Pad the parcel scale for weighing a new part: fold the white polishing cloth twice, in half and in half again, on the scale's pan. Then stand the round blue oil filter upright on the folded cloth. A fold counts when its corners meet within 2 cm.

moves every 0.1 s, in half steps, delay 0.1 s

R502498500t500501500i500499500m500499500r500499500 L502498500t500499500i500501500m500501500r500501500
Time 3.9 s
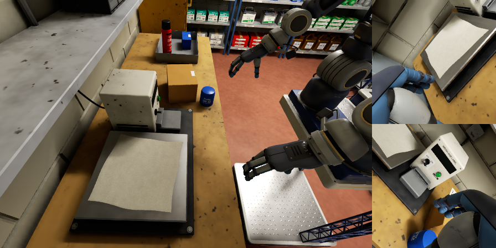C549 R559587395500600500400500500081t513490603i518589604m503590605r489590602e645486396 L552589296500600500600500500081t513510603i518411604m503411605r489410602e632487319

R494502494t500512501i500488501m500488500r500488500 L496500500t500489501i500512501m500512500r500512500
R483506485t500511501i500487501 L484506497i500513501
R473510477500502500500t500507501i500494501m500489500r500489500 L472510497500502500500t500493501i500506501m500511500r500511500
R467512471t500505500i500496500 L466512497t500495500i500504500
R463514468t500506501i500497500m500499500 L464512496500502502500t500493501i500503500m500501500
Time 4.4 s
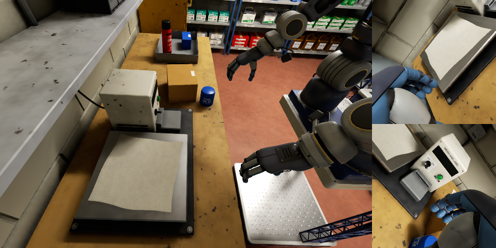C549 R553590390500600499400500501065t513500605i518578606m503577605r490577602e637486393 L546592295501600500600499499065t513500605i518422606m503423605r490423602e626489317

R459514466502504502500t500503500i500499500m500499500 L460512494500502502500t500497500i500501500m500501500
R448520454t500512500i500496500m500495499 L446518492t500488500i500505500m500505500
R431526441500504502500t500499500i500500499m500499500 L430524493500504500500t500501500i500500499m500501500
R421532438t500510500i500493500m500496500 L420528490500506502500t500490500i500507500m500503500
R421530432500504502500t500494500i500502500m500502501 L420526490500504502500t500505500i500498500m500498500
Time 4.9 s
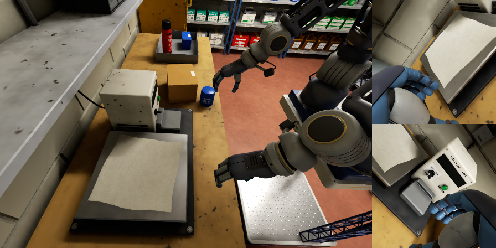C549 R536596377500600500400500504054t513507605i518573605m503574605r490576602e619492378 L529598293500600500600500496054t513493605i518427605m503426605r490423602e610495312

R421530434e431544439 L422526491500504502500
R421530434500504502500t500493499m500502500e432548447 L420526490500504502500t500507499i500496500
R421530436e436552449 L420526490500504502500
R421530434500504502500e438556449 L420526492500504502500
R421530434500504502500e442562451 L420528490500504502500
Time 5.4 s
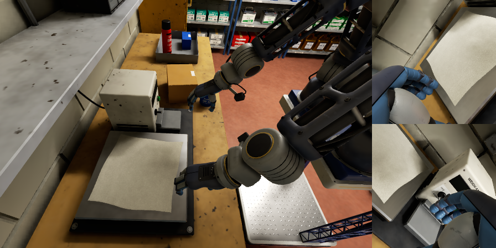C549 R513605358499600501400499507060t513503604i518576606m503575605r490576602e601505363 L506606291499600500600501492060t513497604i518425606m503424605r490423602e591508309

R421530436498506502500e444566455 L422528491500504502500
R425530439e448568460 L424526493500504502500
R428526443500504502500e451568466 L430522491
R446520456e463556474 L446518494500502500500
R465512472 L466512497
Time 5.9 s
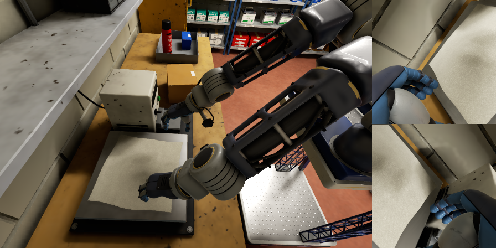C549 R493614342499600500401498511060t513503604i518576606m503575605r490576602e588523353 L487614288499600500599501489060t513497604i518425606m503424605r490423602e576524310

R485504487 L484504499500502502500
hold
hold
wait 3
R502496502 L504496502
R504494502 L504494502
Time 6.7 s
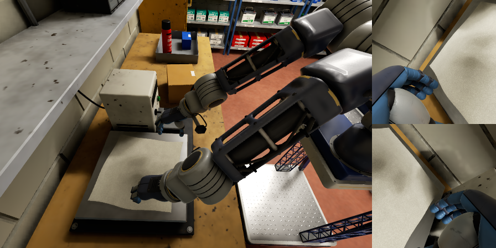C549 R491614340498600500401498511060t513503604i518576606m503575605r490576602e586525352 L484614288498600501599502488060t513497604i518425606m503424605r490423602e575526310

hold
hold
hold
R494504502 L494504502
R484514503 L484514503
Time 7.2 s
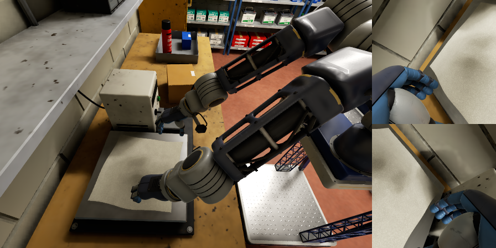C549 R490614341498600500401498511060t513503604i518576606m503575605r490576602e586525352 L484614288498600501599502488060t513497604i518425606m503424605r490423602e574527310

R470526505 L470526505
R458538504500502500500 L458536504
R448544506 L450544506
R446546506 L448546506498498500500
R448544508 L448544506
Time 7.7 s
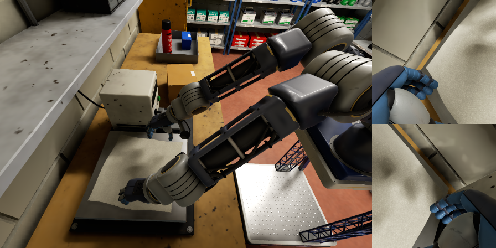C549 R478625342498600500401498512060t513503604i518576606m503575605r490576602e575540354 L472625289499600500599501488060t513497604i518425606m503424605r490423602e565543311

R454540506 L452538506
R466528504 L466528502
R480518503 L480518503
R492506502 L492506502
R500500500 L500500502
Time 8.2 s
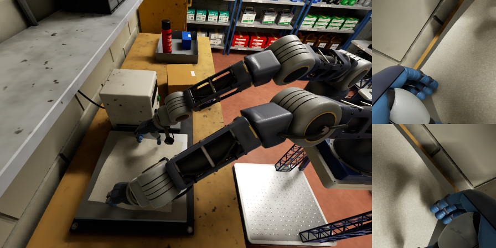C549 R469632343498600500401498512060t513503604i518576606m503575605r490576602e569552357 L463632290499600500599501489060t513497604i518425606m503424605r490423602e561558311

hold
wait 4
R502496498
hold
R502498500
hold
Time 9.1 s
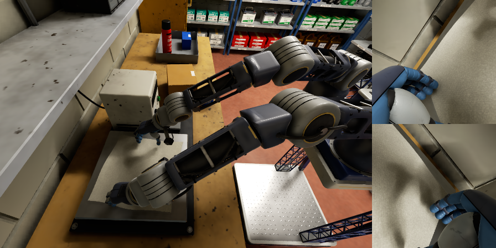C549 R469632342498600500401498512060t513503604i518576606m503575605r490576602e569553357 L463632290498600500599502489060t513497604i518425606m503424605r490423602e561558311

hold
R502504500 L502502502
R502514500 L502514502
R502516500 L502518500
R502512500 L502512500
R502508502 L502506500
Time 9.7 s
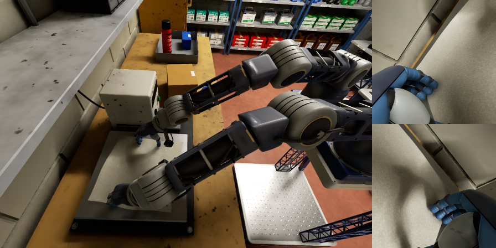C549 R469635342498600500401498512061t512502604i518576606m503575605r490576602e568555357 L463635290498600500599502489060t513498604i518425606m503425605r490423602e561560310

R504510502 L504510500
R504512502 L504512500
Rt500501501 Lt500499501
Rm500501500
Rt501502501 Lt500498501m500499500
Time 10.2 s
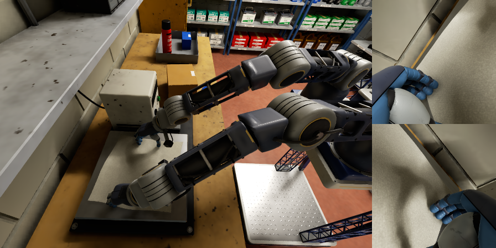C549 R469635342498600500401498512061t512502604i518576606m503575605r490576602e568555357 L462635290498600500599502489061t512498604i518425606m503425605r490423602e560561310

Rt501505500i500496500m500495500r500496500 Lt500495500i500504500m500505500r500505500
R504512502500500500500t501504500 Lt500496500
R504510502i500496500r500496500 Li500504500r500505500
Rt501506500i500496500m500495500r500495500 Lt500495500i500504500m500505500r500505500
Ri500496500m500495500r500495500 Li500504500m500505500r500505500
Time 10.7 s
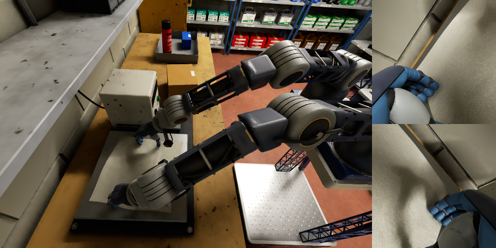C549 R469635342499600500401499512056t512503604i518571606m503571605r490572602e568556358 L463636290499600499599501489056t512498604i518428605m504430605r490429602e560561310

Ri500496500m500495500r500495500 L504510500t500494500i500504500m500505500r500505500
Rt500506500i500495500m500495500r500495500 Lt500494500i500505500m500505500r500505500
Rt500506500i500495500m500495500r500495500 Lt500493500i500505500m500505500r500505500
Rt500507500i500495499r500495500 Li500505500m500505500r500505500
Ri500495500m500496501r500495500 Lt501499500i500505500m500504500r500505500
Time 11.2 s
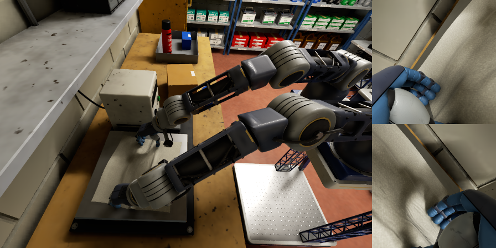C549 R469635342498600500401499512046t512506604i518565605m503563605r490564602e568555358 L462635290498600500599502489046t512494604i517434605m504437605r490437602e560561310

Rt501507500i500495500m500496500r500495500 Li500505500m500504500r500505500
Ri500496500m500496500r500494500 L506512500i500505500m500504500r500505500
Rt501506500i500495500m500495500r500494500 Li500505500m500504501r500505500
Rt501506500i500495500m500496500r500494500 Li500505500m500504501r500505500
Rt500506500m500496500r500494500 Li500505500m500505500r500505500
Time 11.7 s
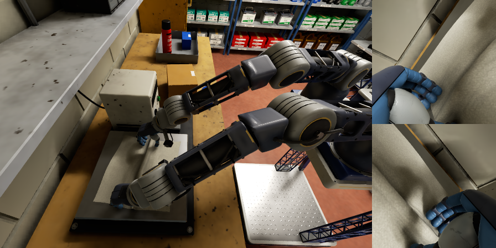C549 R469635342498600500401499512035t512511604i518558605m503557605r490556602e568555358 L462635290498600500599502489040t512494604i517441605m504443605r490444602e561561310

R504512502t500506500i500495500m500496500r500494500 Li500505500m500505500r500505500
Rt500506500i500495500m500496500r500494500 L506512500i500505500m500505500r500506500
Ri500495500m500496500r500494500 Li500505500m500505500r500506500
R506510504t501506500i500495500m500496500r500494500 Li500505500m500505500r500506500
Ri500495500m500496500r500494500 Li500505500m500505500r500506500
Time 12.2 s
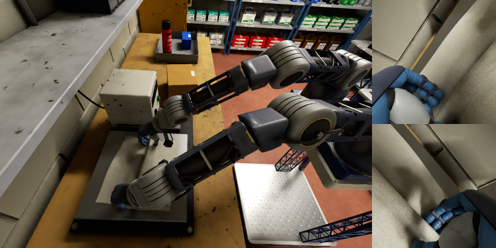C549 R469635342498600500401498512023t512516604i517551605m503551605r490547603e568555357 L462635290498600500599502489033t512494604i517448605m504450605r490453602e561561310

Rt500505500i500495500m500496500r500494500 Li500505500m500505500r500506500
Rt500505500i500495500m500496500r500494499 Li500505500m500505500r500506500
R504512502t500505500i500495500m500496500r500495499 Li500505500m500504500r500506500
Rt500505500i500495500m500496500 Li500505500m500504500
Rt500505501i500495500m500496501 Li500504500m500504500
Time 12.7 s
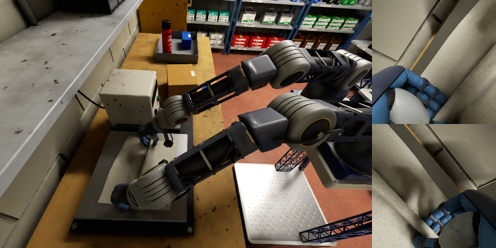C549 R468635342498600500401498512011t512522604i517544605m504545605r489539602e568555357 L462635290498600500599502489025t512494604i517456605m504457605r489461603e561561310

Rt500505501i500495499m500496501 Li500504499m500504500
Rt500505500i500495498m500496500 Li501504499m500504500
R506512504t500507500m500495500 Lt501492500i501500500m500499500
Rt501507500 Lt502476497i499507497m500502498
R504510504t501510498i500497499m500498499 Lt503461490i498515492m501506496
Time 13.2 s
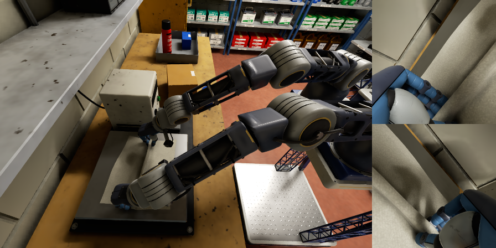C549 R469635342498600500401498512000t512526605i517538604m503539606r490538602e568555357 L463636290499600499599501489016t512490604i518461604m504461604r490462603e560561310

Rt503527490i498488494m501493496 Lt505453481i497522487m501511493
Rt506540478i497480488m501489493 Lt504465483i498519488m502511495
Rt507542474i496477485m501487492 Lt505465483i497520487m501508496
L504510500t505465482
Lt505464481m501507495
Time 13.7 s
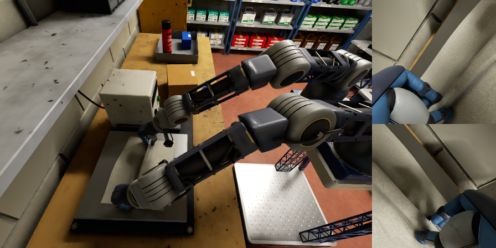C549 R469635342498600500401498512000t512529605i518538604m504538605r490538602e568555357 L463636290498600500599502489000t513475603i517463603m504467603r490462603e561561310

Lt505463480
hold
R504510504t507541475
hold
R504506504 L504508500
R504498504 L504500500
R504484504 L504484502
R504466502 L504466502
R504450502 L502450502i496522486
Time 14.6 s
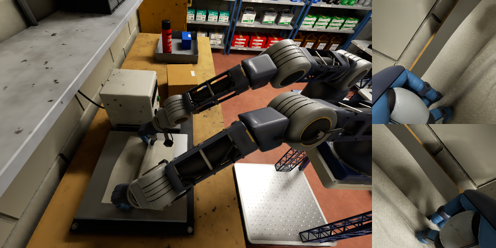C549 R469633342499600500401499512000t512530604i518539604m503538605r490538602e569553358 L463634290499600500599501489000t514474603i518462604m504467603r490462603e561558311

R504446502 L504444502
R502446502 L502444502500500502500t505464480
R498446502502500504500 L496444502500500504500
R486446503502500510500 L488446503502500508500
R476448505501500514500 L476446505503500514500
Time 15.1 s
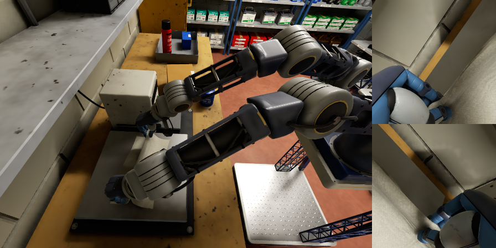C549 R468619343496600501401496512000t512530604i518539604m503538605r490538602e571545358 L462619291496600500599504489000t514473603i518462604m504467603r490462603e563550312

R466448504503500520500 L466448504503502520500
R462450504503500524500 L464452506503502524500
R468460505503500520500 L468462503503500522500
R478472505501500514500 L478470503501500514500
R488484501502500508500 L488484503500500508500
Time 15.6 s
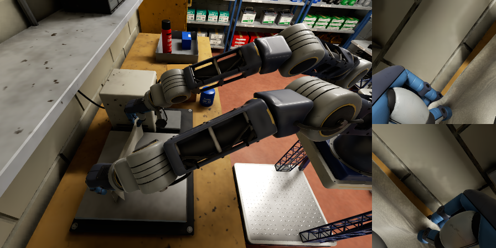C549 R458607344479598503403479512000t512530604i518539604m503538605r490538602e571546357 L452607292478598503597522488000t514473603i518462604m504467603r490462603e563551309

L498492502
R502498500500500502500
hold
hold
hold
